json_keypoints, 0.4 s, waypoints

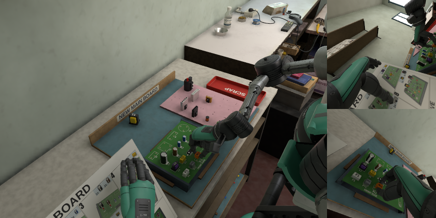R 380 64 74, 5 1 -100, 100 -3 5, 2, tips 15 36 124, 16 60 125, 7 45 63, -10 43 56, -22 42 51. L 396 362 220, 74 -33 -59, -27 65 -71, 96, tips 15 12 123, 21 -106 124, 4 -106 125, -13 -107 122, -28 -104 102. Base. Camera 106 604 765, 48 -61 -63, -80 -60 -3
{"right": {"points": [373.6, 63.4, 193.5, 369.1, 64.8, 73.1, 390.7, 64.1, 74.3], "thumb": [15.4, 36.0, 123.6], "index": [15.6, 60.4, 124.7], "middle": [6.5, 44.9, 63.0], "ring": [-9.9, 43.2, 55.8], "little": [-21.8, 41.6, 51.3]}, "left": {"points": [307.8, 402.5, 290.4, 381.0, 400.4, 179.0, 411.8, 324.5, 261.1], "thumb": [15.1, 12.1, 123.1], "index": [21.1, -105.7, 124.2], "middle": [4.0, -106.2, 125.3], "ring": [-12.5, -106.9, 121.5], "little": [-28.1, -104.4, 102.2]}, "base": [0.0, 0.0, 0.000]}

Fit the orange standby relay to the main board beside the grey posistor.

{"right": {"points": [372.6, 61.5, 186.6, 369.2, 63.7, 66.2, 389.7, 63.4, 67.4], "thumb": [17.1, 50.4, 118.2], "index": [18.2, 45.2, 119.4], "middle": [6.5, 44.9, 62.9], "ring": [-10.1, 43.5, 55.5], "little": [-21.1, 40.7, 51.4]}, "base": [-0.1, 0.0, 0.000]}
